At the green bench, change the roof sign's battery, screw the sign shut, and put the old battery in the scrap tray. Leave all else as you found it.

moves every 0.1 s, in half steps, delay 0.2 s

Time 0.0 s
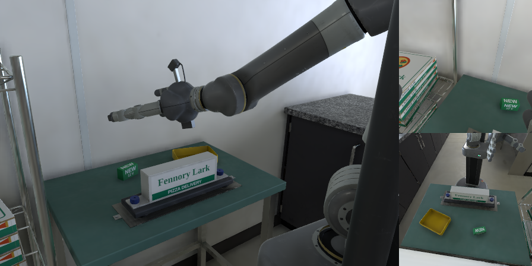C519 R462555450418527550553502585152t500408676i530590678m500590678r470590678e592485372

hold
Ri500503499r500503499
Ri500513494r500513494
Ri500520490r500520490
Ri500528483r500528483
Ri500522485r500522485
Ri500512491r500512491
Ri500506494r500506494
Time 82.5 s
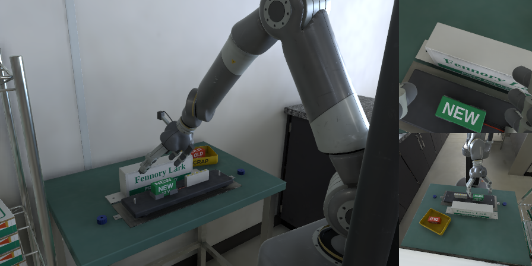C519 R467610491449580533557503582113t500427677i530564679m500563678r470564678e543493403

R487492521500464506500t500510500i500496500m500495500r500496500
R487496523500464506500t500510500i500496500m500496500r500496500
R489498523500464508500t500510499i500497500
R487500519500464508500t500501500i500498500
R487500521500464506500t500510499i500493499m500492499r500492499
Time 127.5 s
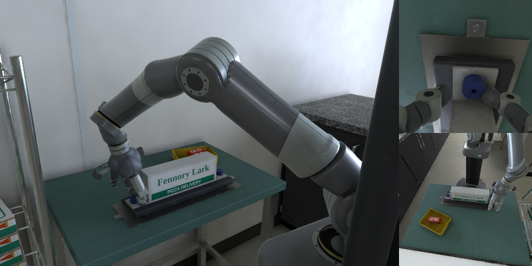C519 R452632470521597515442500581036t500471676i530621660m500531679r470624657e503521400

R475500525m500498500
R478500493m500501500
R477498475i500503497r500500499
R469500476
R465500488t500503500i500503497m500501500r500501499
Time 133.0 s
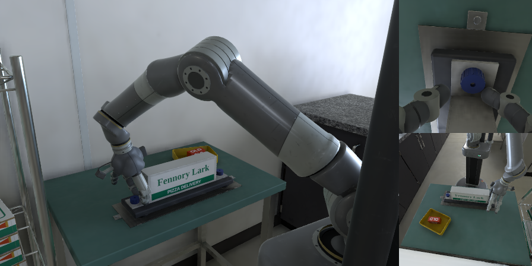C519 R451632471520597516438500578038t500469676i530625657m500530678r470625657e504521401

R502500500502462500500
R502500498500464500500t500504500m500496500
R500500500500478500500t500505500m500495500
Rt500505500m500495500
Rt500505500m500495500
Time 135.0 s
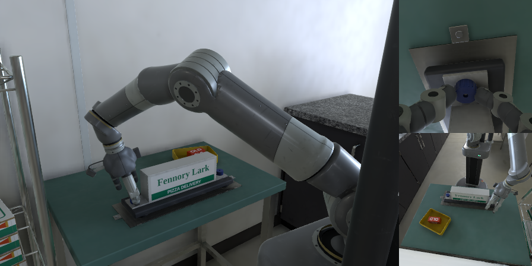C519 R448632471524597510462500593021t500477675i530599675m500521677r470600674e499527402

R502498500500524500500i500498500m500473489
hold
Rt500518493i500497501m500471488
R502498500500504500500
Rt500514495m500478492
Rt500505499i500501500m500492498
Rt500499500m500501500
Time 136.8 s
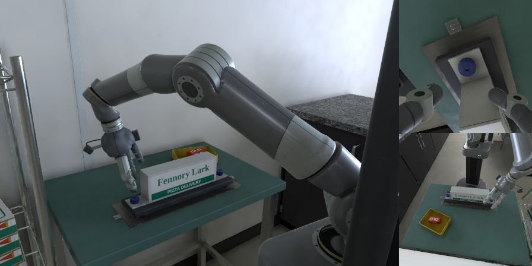C519 R448615470525597505484499599057t500459676i530619662m500540678r470618663e502524403

R542440468495500524500r500501499
R552454463496498530500i500501499e594412459
R558464459494498534500i500504497e608416462
R560474455492500536500r500502498e619426472
R560478457494500534500i500502498
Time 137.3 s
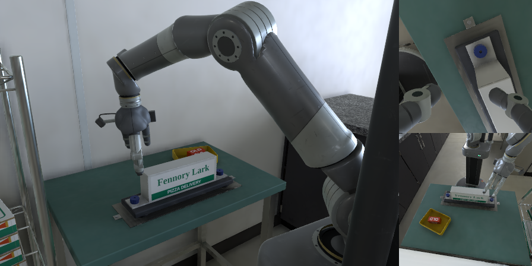C519 R457598463505600501483499598060t500457676i530622660m500540678r470623659e521503394

R556482459494500532500
R548484463494500528500
R537488474495500520500r500503497
R525492483497500514500
R512496491
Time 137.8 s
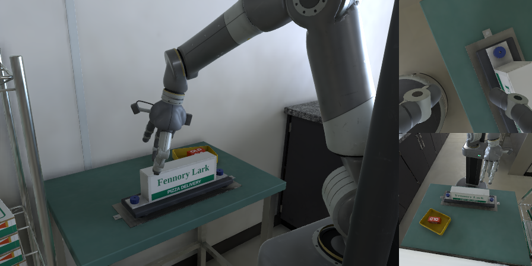C519 R471592451473596495482500598060t500457676i530625657m500540678r470623659e553487389

hold
hold
hold
hold
hold
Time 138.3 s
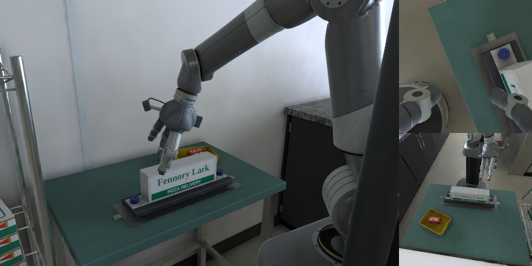C519 R474591449466594494482500598060t500457676i530625657m500540678r470622659e560486388

hold
hold
hold
hold
hold
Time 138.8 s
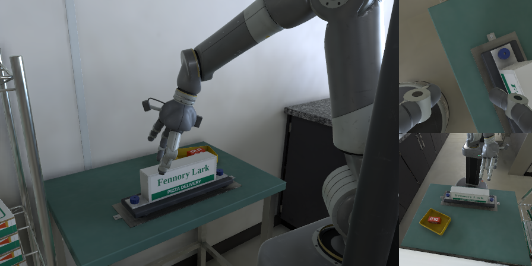C519 R474591449467594494482500598060t500457676i530625657m500540678r470622659e559486388

hold
hold
hold
hold
hold
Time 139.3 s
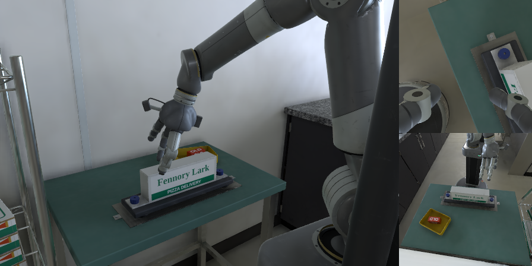C519 R474591449467594494482500598060t500457676i530625657m500540678r470622659e559486388

done
